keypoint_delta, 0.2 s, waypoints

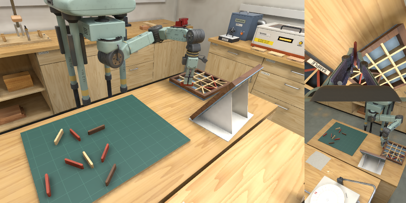R 221 464 936, -1 100 0, -2 0 100, 7. Base. Camera 548, 2 55 84, 100 -4 0

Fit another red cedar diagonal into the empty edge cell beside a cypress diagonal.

R541504525500500507504500494 B500500500
